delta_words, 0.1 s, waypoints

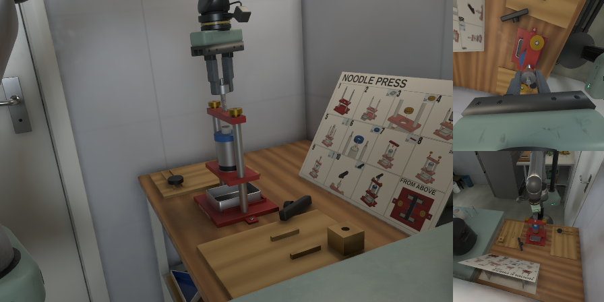R -21 114 847, 0 100 0, -72 0 -69, 29. Base. Camera 395, -3 29 96, 100 10 0

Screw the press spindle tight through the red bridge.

R right 1 cw 27 close 10 B500500500
